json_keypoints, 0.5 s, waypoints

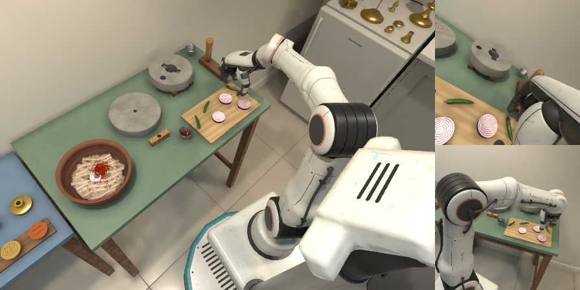R 585 -174 75, -1 0 -100, 100 9 -1, 40, tips 22 24 171, 21 109 171, 9 61 106, -14 57 94, -31 55 85. Base. Camera 8 381 886, 39 -37 -84, -55 -83 11
{"arm": {"points": [585.8, -174.4, 194.5, 554.7, -177.0, 74.8, 614.5, -171.3, 74.3], "thumb": [21.6, 23.6, 171.2], "index": [21.4, 108.5, 171.3], "middle": [8.9, 61.4, 106.1], "ring": [-13.9, 57.0, 93.7], "little": [-30.6, 55.4, 84.9]}, "base": [0.0, 0.0, 0.000]}

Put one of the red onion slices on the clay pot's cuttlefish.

{"arm": {"points": [590.1, -155.7, 147.5, 559.1, -157.9, 28.0, 616.6, -152.5, 27.0], "thumb": [21.7, 25.5, 173.1], "index": [21.5, 104.6, 167.0], "middle": [8.9, 61.5, 104.6], "ring": [-13.9, 57.0, 92.8], "little": [-30.4, 55.5, 84.5]}, "base": [-0.3, -0.1, 0.000]}
